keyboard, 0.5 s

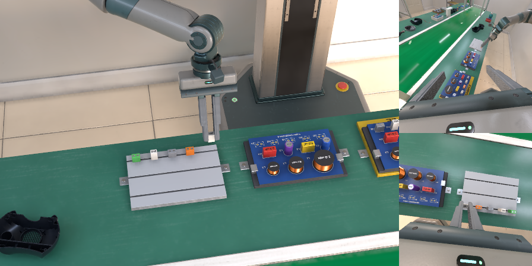R 5 1231 1006, 5 94 -33, -99 0 -14, 15. L 575 994 1061, -76 58 -31, -54 -29 79, 128. Base. Camera 1306, -1 77 63, 100 2 0

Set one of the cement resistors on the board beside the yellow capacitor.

R> d112 r7 w15 x15
